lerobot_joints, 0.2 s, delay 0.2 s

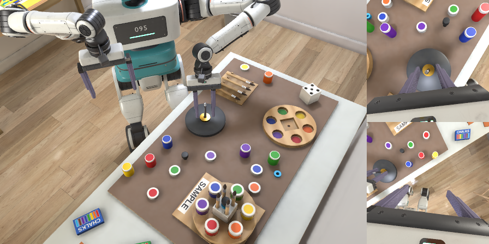R joints 135 30 -105 91 -52 98 -121, 419 -136 1055, 0 0 -100, 0 -100 0, 128. L joints 119 49 -123 132 -103 63 -106, 419 182 820, 34 -6 -94, -17 -98 0, 53. Torso joints 245. Base. Camera 1188 -25 1790, -61 9 -79, 22 97 -6
{"right_j1.pos": 134.5, "right_j2.pos": 30.2, "right_j3.pos": -105.3, "right_j4.pos": 91.4, "right_j5.pos": -52.0, "right_j6.pos": 97.9, "right_j7.pos": -121.4, "right_grip.pos": 100, "left_j1.pos": 118.9, "left_j2.pos": 49.5, "left_j3.pos": -123.5, "left_j4.pos": 131.8, "left_j5.pos": -103.4, "left_j6.pos": 63.1, "left_j7.pos": -106.1, "left_grip.pos": 41, "t1.pos": 245.4, "forward.pos": 0.0, "left.pos": 0.0, "turn_left.pos": 0.0}

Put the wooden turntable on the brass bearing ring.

{"right_j1.pos": 134.5, "right_j2.pos": 30.1, "right_j3.pos": -105.3, "right_j4.pos": 91.3, "right_j5.pos": -52.0, "right_j6.pos": 97.9, "right_j7.pos": -121.4, "right_grip.pos": 100, "left_j1.pos": 127.9, "left_j2.pos": 51.2, "left_j3.pos": -116.1, "left_j4.pos": 125.3, "left_j5.pos": -83.8, "left_j6.pos": 74.4, "left_j7.pos": -113.3, "left_grip.pos": 41, "t1.pos": 245.4, "forward.pos": 0.0, "left.pos": 0.0, "turn_left.pos": 0.0}
